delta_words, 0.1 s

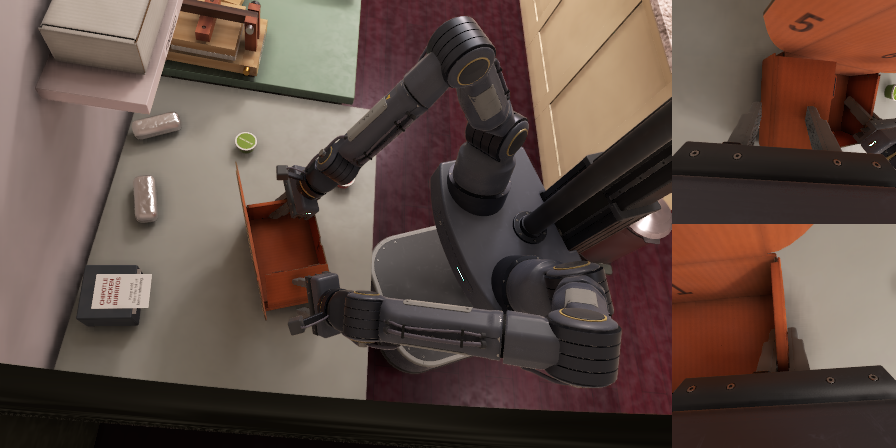R 12 1005 480, -55 83 -13, -24 -1 97, 8. L 74 929 256, -40 84 36, -21 -47 86, 51. Base. Camera 1027, 14 90 41, 99 -15 0

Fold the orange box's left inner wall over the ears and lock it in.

R left 2 down 10 away 2 cw 1 tipleft 1 close 8 L left 4 down 18 away 18 tipaway 1 close 1 B500500500
